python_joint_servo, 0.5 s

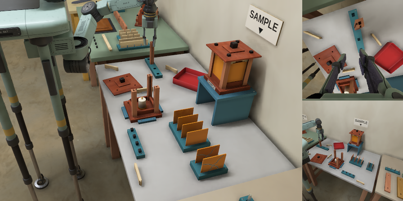R joints -73 109 66 104 -116 -107 66, 637 117 205, -1 -1 -100, 96 -27 -1, 37. Torso joints 582. Base. Camera 204 -1265 859, 25 77 -59, 95 -30 2
arm.servo_j([-1.273, 1.909, 1.156, 1.823, -2.032, -1.861, 1.151])
arm.gripper.move(0.037)
torso.move(0.582)
base.move(0.000, 0.000, 0.000)

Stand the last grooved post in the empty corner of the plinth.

arm.servo_j([-1.284, 1.906, 1.254, 1.624, -1.932, -1.850, 1.130])
